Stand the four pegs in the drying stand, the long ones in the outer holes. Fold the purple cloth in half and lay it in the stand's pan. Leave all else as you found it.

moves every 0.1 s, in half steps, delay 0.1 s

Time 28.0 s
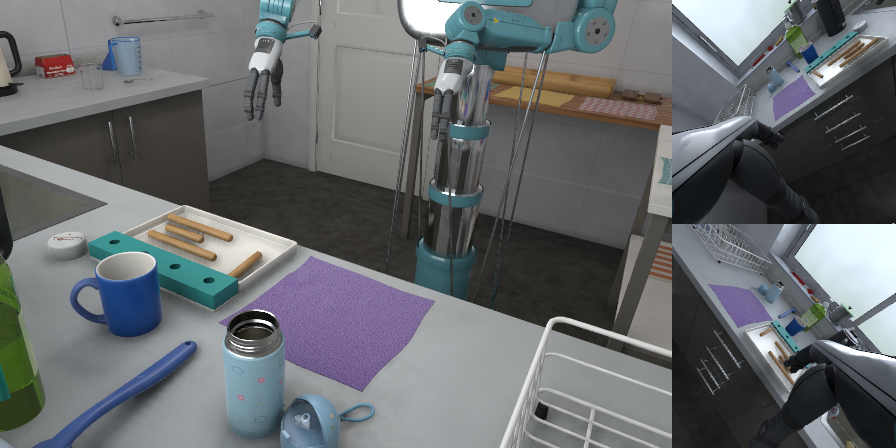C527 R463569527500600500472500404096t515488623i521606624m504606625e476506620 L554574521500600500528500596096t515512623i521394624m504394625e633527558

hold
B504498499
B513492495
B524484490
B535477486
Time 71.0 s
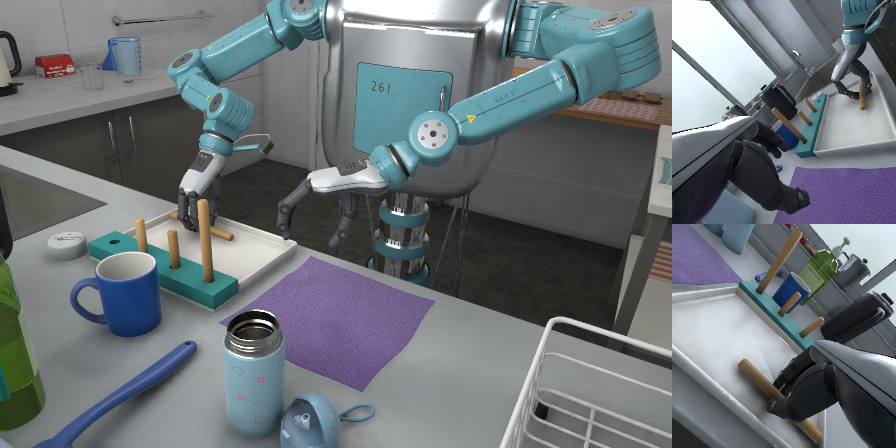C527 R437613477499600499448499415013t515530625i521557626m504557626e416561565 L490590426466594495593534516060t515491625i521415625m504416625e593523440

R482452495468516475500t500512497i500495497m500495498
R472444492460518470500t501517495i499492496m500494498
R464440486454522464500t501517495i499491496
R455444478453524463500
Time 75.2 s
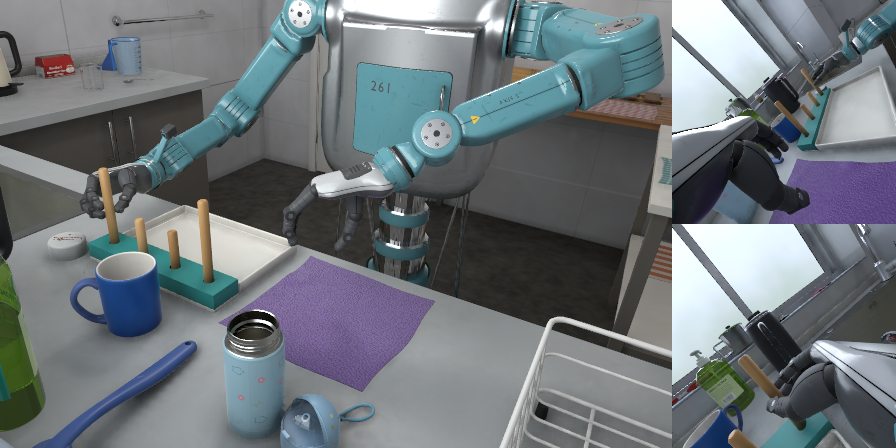C527 R404596455527515405404497472013t515529625i521558625m504557625e439585574 L495592423471596495592529527060t515491625i521415625m504416625e598526440

Rt500495499i500506500m500507500 L565532451511456479500e521506501
Rt500492499i500511500m500512500 L568536446510454478500e513506501
Rt500492499i500513500m500513500 L567536448510456478500
R500498504t500495500 L558536454510462480500
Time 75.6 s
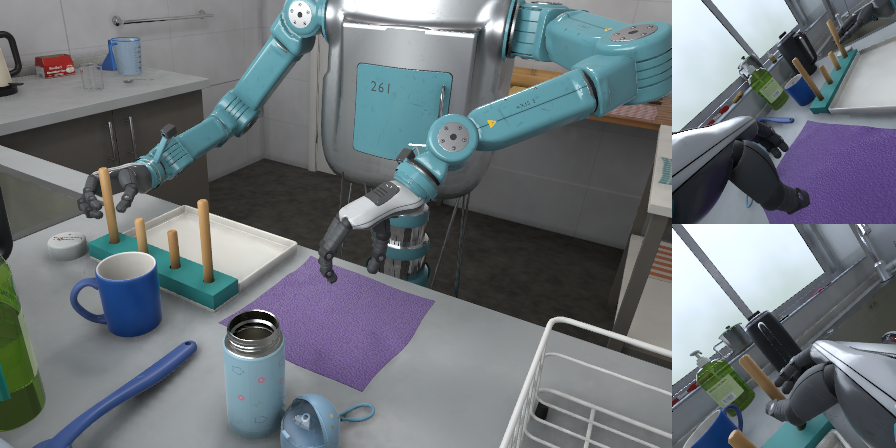C527 R404595455527515405404497472024t515525625i521563625m504564625e439585574 L507598414486599495584514552060t515491625i521415625m504416625e601527441

R497498512 L548536462508468484500
R500494526 L531526474505478489500
R508492536 L519516486502488494500
R527490539504498505500 L509508494500494496500
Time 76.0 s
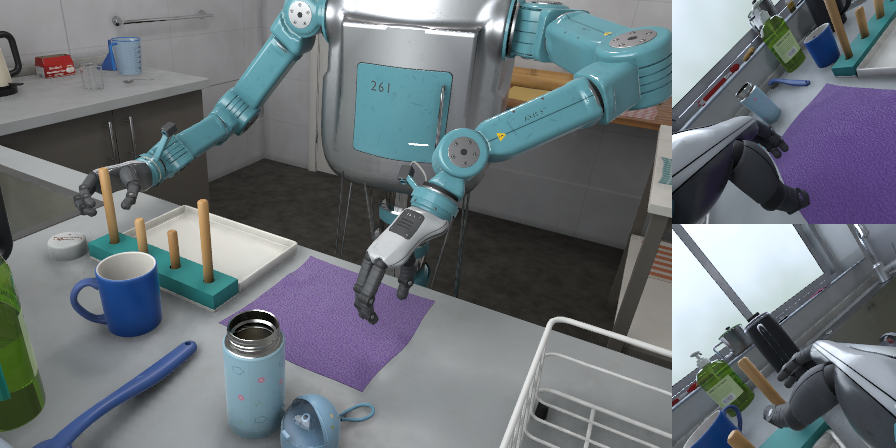C527 R404594458527515405404497472038t515520625i521573625m504573625e439584579 L518605405499600500570501572060t515491625i521415625m504416625e601529441

R549492531511494509500t500499500i500502500m500502500
R573494511518488516500t500493500i500508500m500508500 L499502502500500500500
R592498490525482523500t500489500i500511500m500511500e456460510
R603502469536476530500e431446477
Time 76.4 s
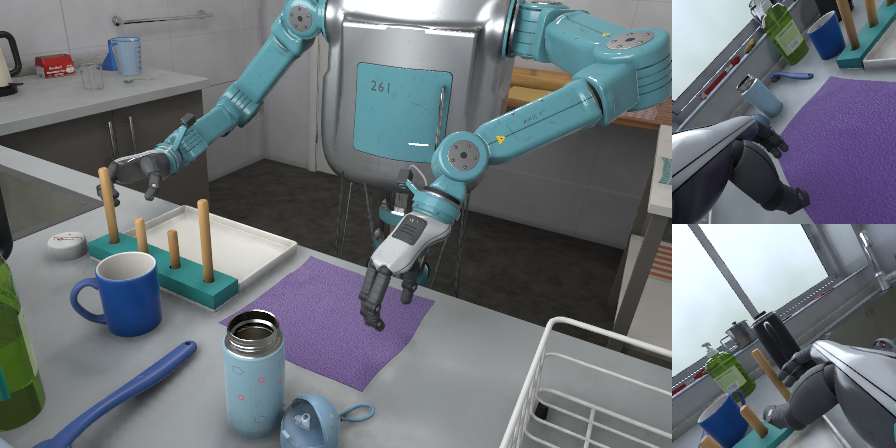C527 R416593463530527409406492466046t515517625i521577625m504578626e436579586 L519606405500600500568500573060t515491625i521415625m504416625e600529441

R605504455541472533500e426444445 L498500499
R605508451541472536500e440458419
R604512448541474536500
R605512444541474536500
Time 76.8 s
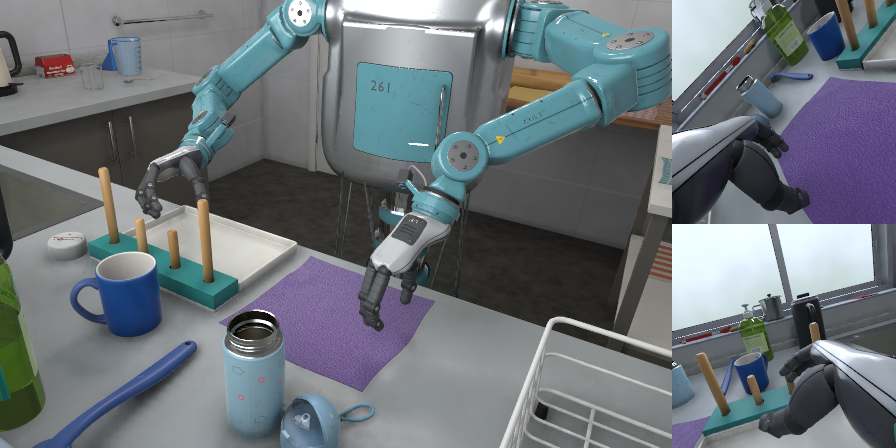C527 R439596454535559427418483446060t515509625i521584625m504584625e424572570 L518606405500600500568500573060t515491625i521415625m504416625e600529441

R607512440542472534500
R605516439542472534500
R602518437543472537500e539500354
R596518438545470538500
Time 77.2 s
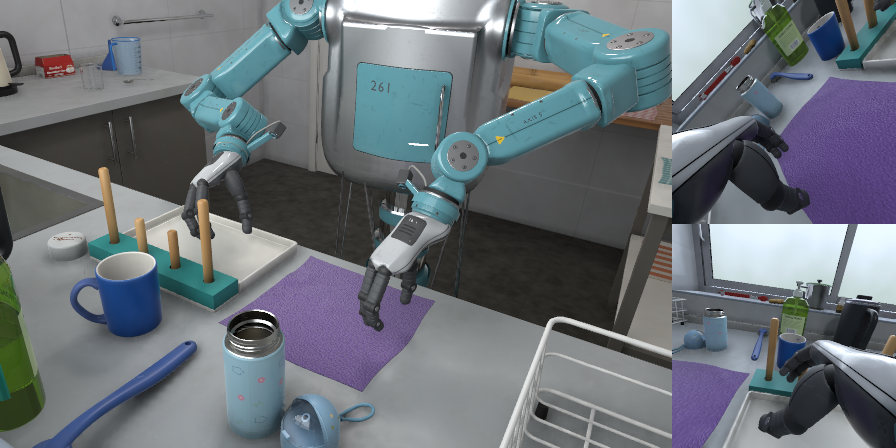C527 R460601442528586456435484426060t515509625i521584625m504584625e429574541 L518606405500600500568500573060t515491625i521415625m504416625e600529441

R589516443546470539500
R574516455541474536500
R558514466533478530500
R537510476525484521500
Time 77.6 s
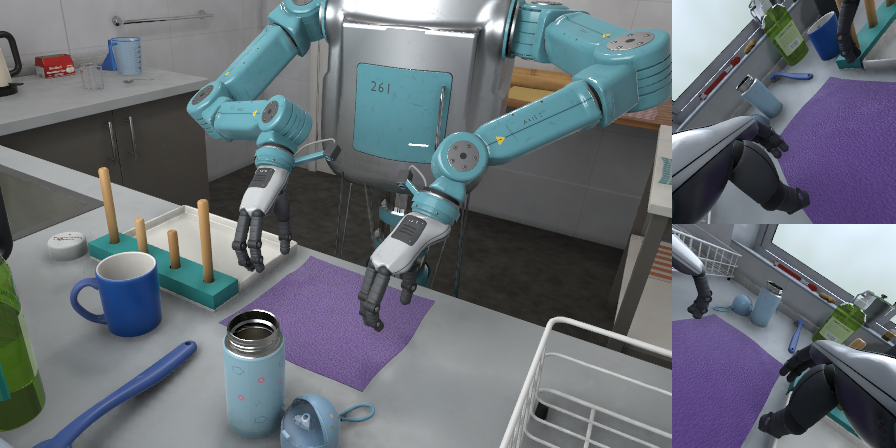C527 R477605432508599490454495411060t515509625i521584625m504584625e442569516 L519606405500600500568500573060t515491625i521415625m504416625e600529441

R521506485516490512500 L500500500
R509504494506494506500
R503504499
R500502500500500500500
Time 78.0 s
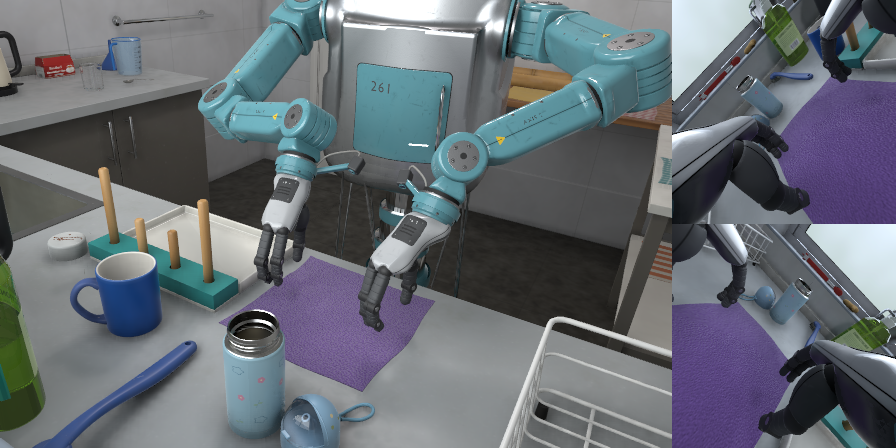C527 R481606430500600500461500408060t515509625i521584625m504584625e446567511 L519606405500600500568500573060t515491625i521415625m504416625e600529441

hold
hold
R498510499 L500510500
R497522498 L499522502
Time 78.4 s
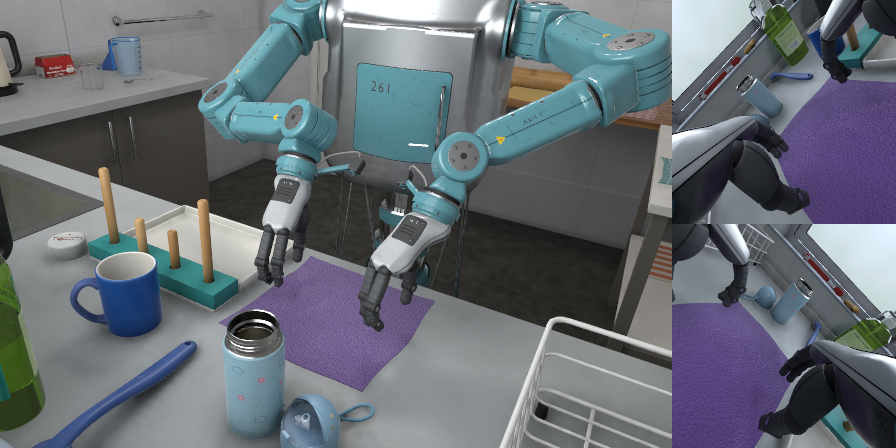C527 R481607430500600500461500408060t515509625i521584625m504584625e446567511 L519607405500600500568500573060t515491625i521415625m504416625e600530441

R498534499 L499534502
R498536499 L500538500e486518500
R498532499 L500532500500498500500
R500524500t500504500i500497500m500497500 L500522500t500497500i500503500m500503500
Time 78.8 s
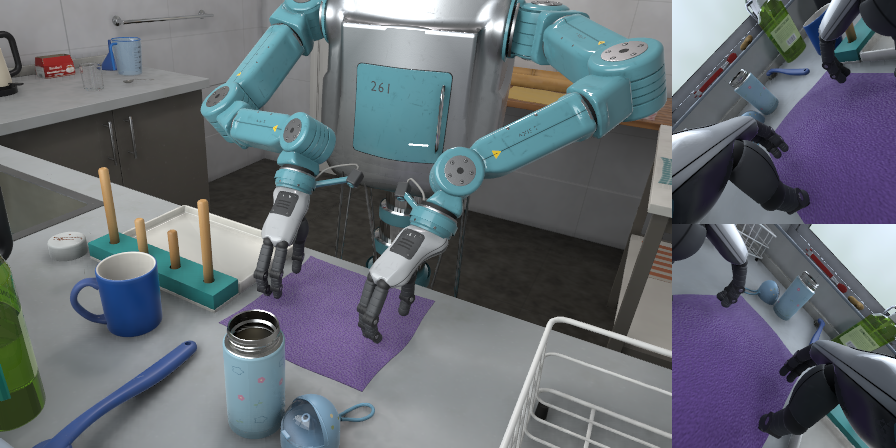C527 R480613430500600500461500408060t515509625i521584625m504584625e447569513 L518614405500600500568500573060t515491625i521415625m504416625e598533441

R500514500t500506500i500495500m500495500 L500514500t500495500i500505500m500505500
R500506500i500495500m500495500 L500508500i500505500m500505500
Rt500504500i500495500m500495500 Lt500496500i500505500m500505500
Rt500504500i500495500m500495500 Lt500496500i500505500m500505500
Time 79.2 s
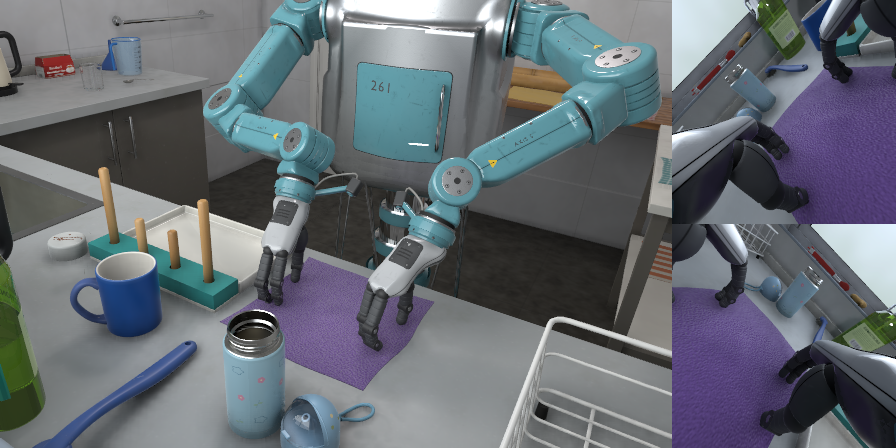C527 R480615430500600500461500408052t515513625i521579625m504580625e448570513 L518615405500600500568501573053t515488625i521420625m504420625e598534441

Ri500495500m500495500 Lt500496500i500505500m500505500
Rt501504500i500495500m500495500 Lt500496500i500505500m500505500
Rt501505500i500495500m500495500 Lt500496500i500505500m500505500
Ri500495500m500495500 Lt500495500i500505500m500505500
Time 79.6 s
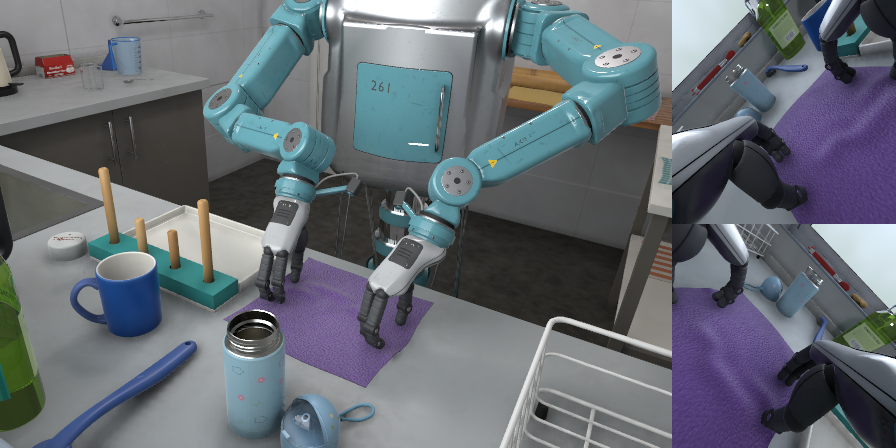C527 R480615430500600500461500408044t515515625i521573625m504575625e448570513 L518615405499600500568501573045t515486625i521425626m504426625e598534441

Rt500505500i500495500m500495500 Li500506500m500505500
Rt500505500i500495500m500495500 Lt501495500i500506500m500505500
Rt500506500i500495500m500495500 Lt501495500i500506500m500505500
Rt500506500i500495500m500495500 Lt501495500i500506500m500505500
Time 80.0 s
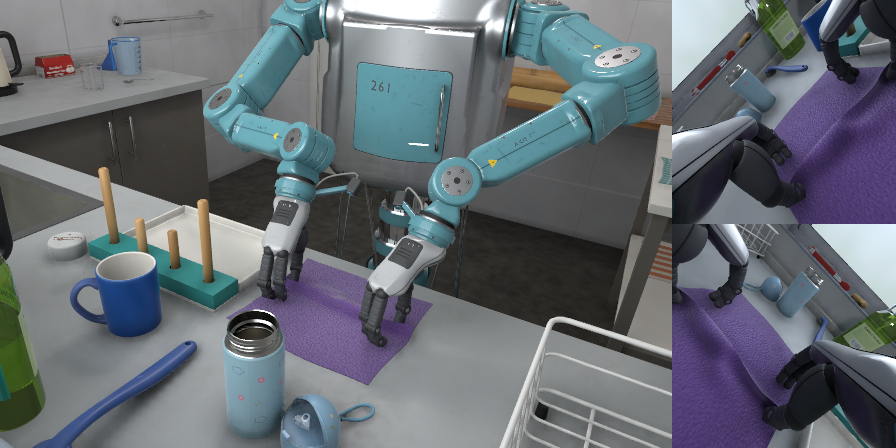C527 R480615430500600500461500408034t515519625i521567625m504569625e448570513 L518615405499600500568501573035t515482625i521431626m504432625e598534441

Rt500506500i500495500m500495500 Lt500494500i500506500m500505500
Rt500507500i500495500m500495500 Lt500494500i500506500m500505500
Rt501507499i500495500m500495500 Lt500494500i500506500m500505500
Rt501507499i500495500m500495500 Lt500494500i500506500m500505500
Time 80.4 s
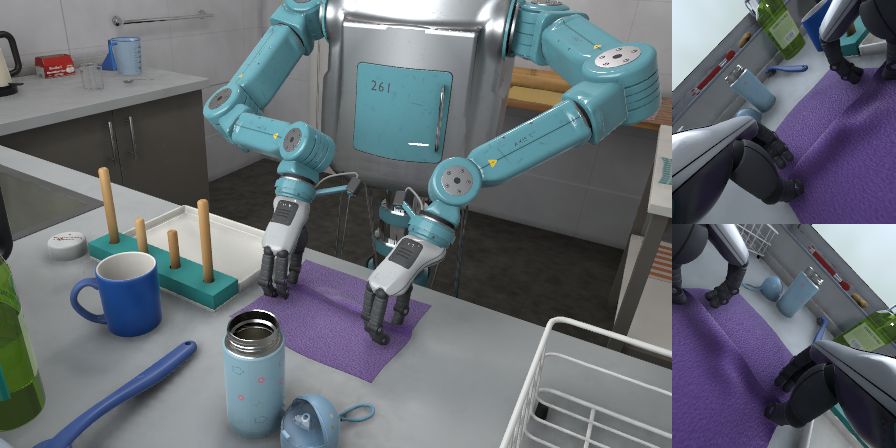C527 R480615430500600500461500408023t514524625i521561625m504563625e448570513 L518615405499600500568501573024t515476625i521437626m504438625e598534441

Rt501507500i500495500m500495500 Lt500494500i500507500m500505500
Rt500505500i500495500m500495500 Lt500493500i500507500m500505500
Rt500504500i500495500m500495500 Lt500493500i500507500m500505500
Rt500506500i500494500m500495500 Lt500493500i500508499m500505500
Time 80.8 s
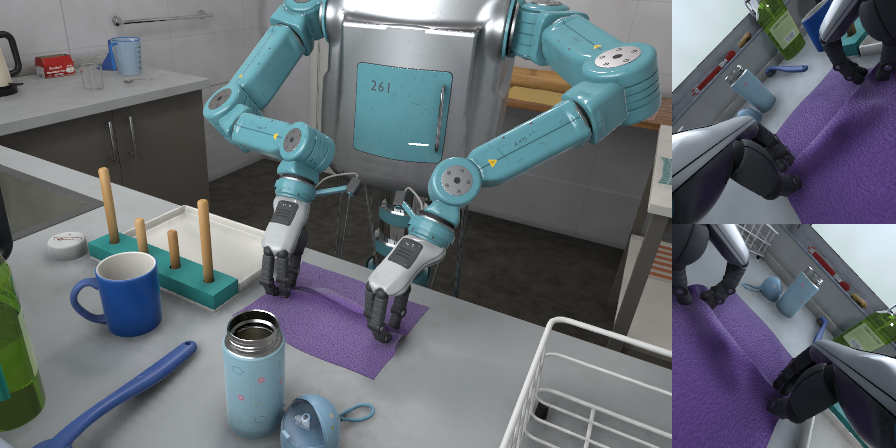C527 R480615430500600500461500408011t515531625i521556626m504557625e448570513 L518615405499600500568501573011t515470625i522444626m504444625e598534441

Ri500494500m500495500 Lt500493500i500508498m500505500
Rt500506500i500494499m500495500 Lt500493500m500506500
Rt500507500i500495499m500495500 Lt500496499m500506499
Rt500503499i500497499m500494499 Lt500491497i499504498m500503498
